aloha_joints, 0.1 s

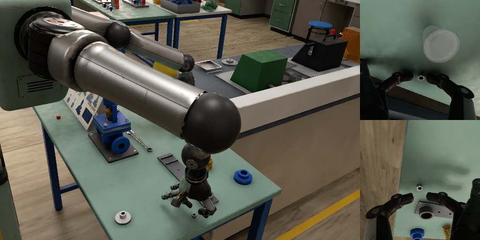R joints 80 69 -122 116 -43 -22 18, 399 -340 28, 16 7 -99, -34 94 1, 23, tips 0 -21 129, 23 102 129, 0 20 131, -23 102 129. L joints 69 0 -99 28 -61 -11 56, 682 110 1, 17 7 -98, -47 88 -1, 24, tips 0 22 129, 23 -103 129, 0 -20 130, -23 -102 129. Torso joints 788. Base. Camera -104 -906 778, 51 70 -50, 83 -56 7
[1.212, -0.003, -1.720, 0.483, -1.070, -0.185, 0.981, 0.19, 0.000, 0.022, 0.129, 0.023, -0.103, 0.129, 0.000, -0.020, 0.130, -0.023, -0.102, 0.129, 1.402, 1.206, -2.130, 2.017, -0.746, -0.392, 0.306, 0.19, 0.000, -0.021, 0.129, 0.023, 0.102, 0.129, 0.000, 0.020, 0.131, -0.023, 0.102, 0.129, 0.788, 0.000, 0.000, 0.000]

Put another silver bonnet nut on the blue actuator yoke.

[1.211, -0.004, -1.721, 0.481, -1.069, -0.185, 0.980, 0.20, 0.000, 0.021, 0.129, 0.023, -0.103, 0.129, 0.000, -0.019, 0.130, -0.023, -0.102, 0.129, 1.401, 1.203, -2.129, 2.019, -0.747, -0.395, 0.310, 0.19, 0.000, -0.021, 0.129, 0.023, 0.102, 0.129, 0.000, 0.020, 0.130, -0.023, 0.102, 0.130, 0.788, 0.000, 0.000, 0.000]
